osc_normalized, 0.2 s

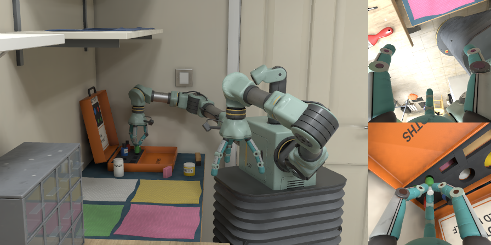R 379 -680 80, 5 0 -100, 100 0 5, 9, tips 0 -11 147, 12 7 147, -11 7 147. L 301 231 224, 0 0 -100, -17 -99 0, 142, tips 0 82 147, 71 -41 147, -71 -41 147. Base. Camera 889 1431 643, -33 -92 -21, -94 33 0

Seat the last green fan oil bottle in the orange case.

[0.004, -0.002, -0.031, 0.000, 0.000, 0.000, 1.00, 0.000, 0.000, 0.000, 0.000, 0.000, 0.000, 0.000, 0.000, 0.000, 0.000, 0.000, 0.000, 0.000, 0.000, 0.000, -1.00, 0.000, 0.000, 0.000, 0.000, 0.000, 0.000, 0.000, 0.000, 0.000, 0.000, 0.000, 0.000]
